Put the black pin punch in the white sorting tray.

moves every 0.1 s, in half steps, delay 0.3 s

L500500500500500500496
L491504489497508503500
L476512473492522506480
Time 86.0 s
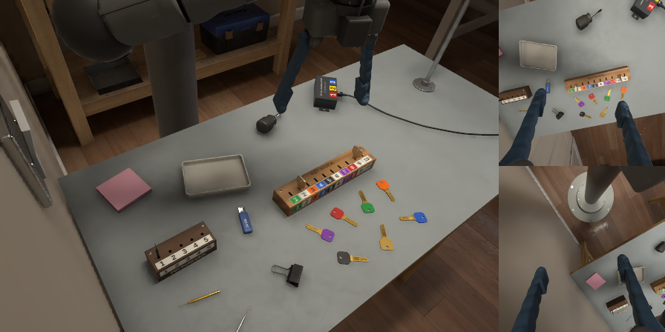C548 R427567408500600500598500521124e364493462 L534585360500600500598500521124e457550351

L457520453484540512500
L442528438481554516483
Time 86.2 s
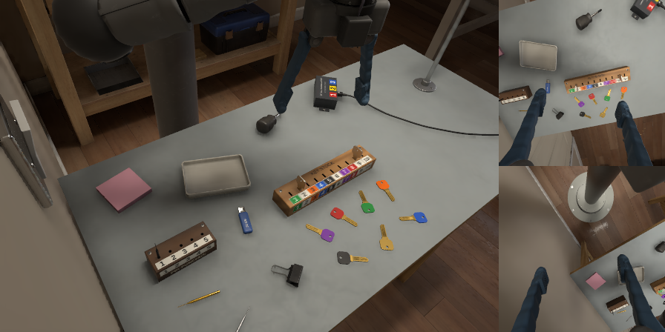C548 R427567408500600500598500521124e364493462 L534585360500600500598500521124e457550351

L432532429476562518500
L427534426476566520482
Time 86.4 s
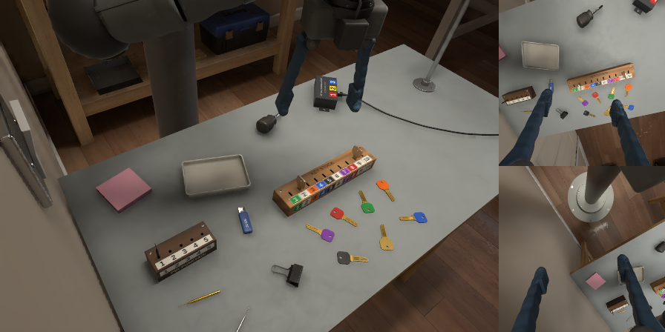C548 R427567408500600500598500521124e364493462 L531586356497600496599504511104e454548352

L425534425474566520500
L425534425474566520482
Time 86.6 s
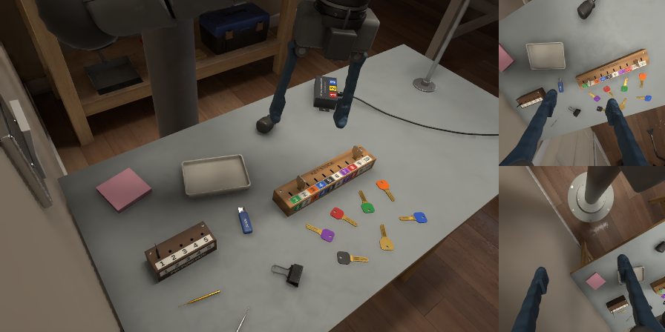C548 R427567408500600500598500521124e364493462 L526589351490599492599509493088e451545353

L425536427474566520500
L425536427473568522482
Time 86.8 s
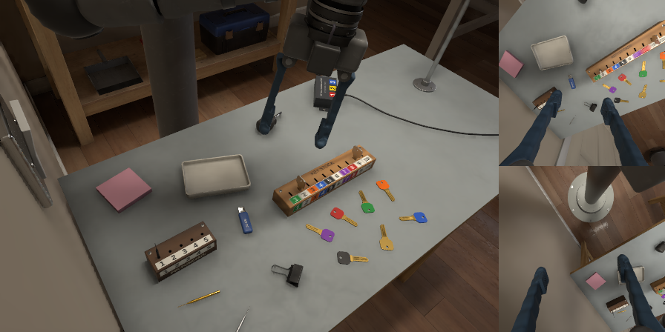C548 R427567408500600500598500521124e364493462 L519592344482598487595514473071e449542354

L424538431473568522500
L424538431473566522500
